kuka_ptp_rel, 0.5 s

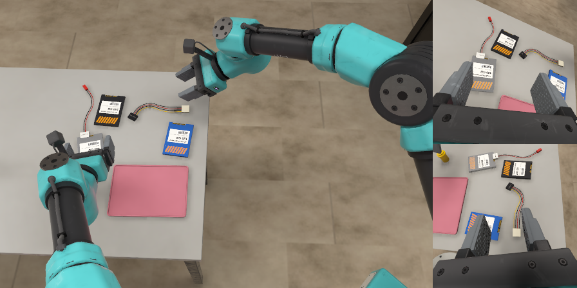R joints 1 43 75 43 36 88, 789 -196 1002, 52 63 -58, 80 -60 7, 47. L joints -7 50 73 59 18 94, 831 76 988, 67 -56 -48, -60 -80 9, 86. Camera 355 143 1802, 30 -31 -90, -72 -69 0

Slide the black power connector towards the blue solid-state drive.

R: PTP_REL {A1 -4.37, A2 16.07, A3 -24.26, A4 -12.23, A5 12.94, A6 12.54}
L: PTP_REL {A1 -3.88, A2 14.71, A3 -23.77, A4 -28.73, A5 11.45, A6 23.62}
